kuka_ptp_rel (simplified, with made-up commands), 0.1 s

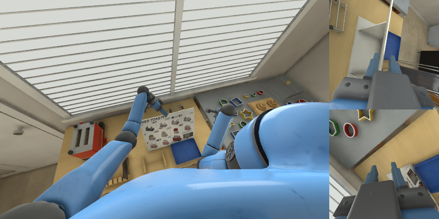R joints 43 0 117 0 -100 75, 374 -491 239, 22 -20 -95, -85 44 -29, 36. L joints -25 38 59 43 -104 -48, 507 -141 276, -42 -53 -73, -87 0 50, 28. Torso joints 838. Base. Camera 99 -20 952, 54 -15 -83, -27 -96 0

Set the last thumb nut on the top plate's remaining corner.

L: PTP_REL {A1 0.59, A2 0.45, A3 0.46, A4 0.14, A5 -1.06, A6 0.20}
